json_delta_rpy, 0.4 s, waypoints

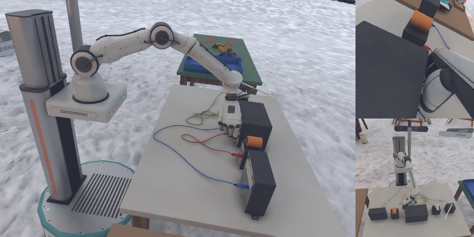R 796 47 36, 20 13 -97, -11 -98 -15, 0, tips 17 55 153, 26 81 156, 9 64 89, -14 61 80, -32 59 72. Base. Camera 567 -987 716, -6 86 -51, 99 12 8

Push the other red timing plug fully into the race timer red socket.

{"arm": {"position": {"x": -4.2, "y": 0.4, "z": 2.1}, "rotation": {"roll": 0.0, "pitch": -0.2, "yaw": 0.8}, "thumb": {"thumb_x": 9.3, "thumb_y": 11.0, "thumb_z": -4.5}, "index": {"index_x": 2.5, "index_y": -13.3, "index_z": -6.7}, "middle": {"middle_x": 0.0, "middle_y": 1.0, "middle_z": -2.0}, "ring": {"ring_x": 0.0, "ring_y": 0.5, "ring_z": -1.5}, "little": {"little_x": 0.1, "little_y": 1.2, "little_z": -1.1}}, "base": {"forward": 0.4, "left": 0.0, "turn_left": 0.0}}
